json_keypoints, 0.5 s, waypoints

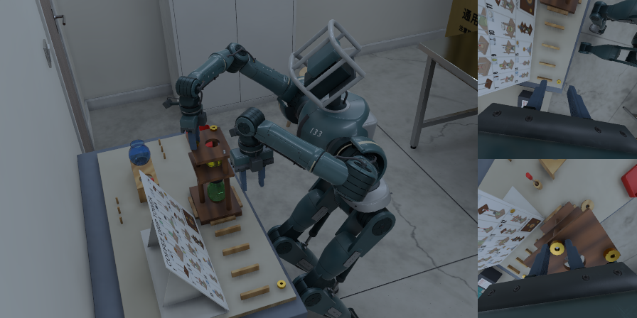R 499 -61 306, 0 0 -100, -48 -88 0, 31. L 400 240 339, 1 1 -100, -100 -2 -1, 41. Base. Camera 717 1250 1252, -21 -76 -61, -95 30 -5
{"right": {"points": [499.0, -61.7, 426.0, 511.5, -38.9, 306.1, 486.9, -83.8, 305.9]}, "left": {"points": [399.4, 238.1, 458.8, 370.1, 239.4, 338.6, 430.7, 240.4, 339.1]}, "base": [0.0, 0.0, 0.000]}

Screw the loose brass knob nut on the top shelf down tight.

{"right": {"points": [499.5, -61.9, 425.3, 485.9, -39.8, 305.4, 512.4, -83.6, 305.2]}, "left": {"points": [399.7, 236.9, 459.2, 369.8, 238.9, 339.1, 430.5, 240.0, 339.4]}, "base": [0.2, -0.3, 0.001]}
